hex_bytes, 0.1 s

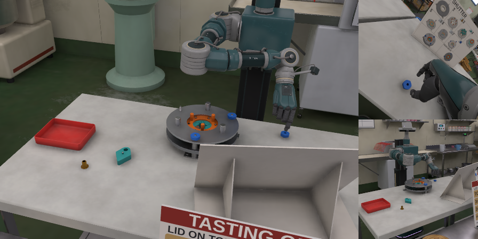R 386 658 1057, -1 100 -1, -8 -1 -100, 27, tips 15 18 125, 16 75 126, 7 44 68, -10 41 60, -22 41 55. Base. Camera 718, 1 52 85, 100 -2 0

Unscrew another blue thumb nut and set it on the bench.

7248697767FF8027EAB808008008008008008008007FE8148007FC80C800800800800800800
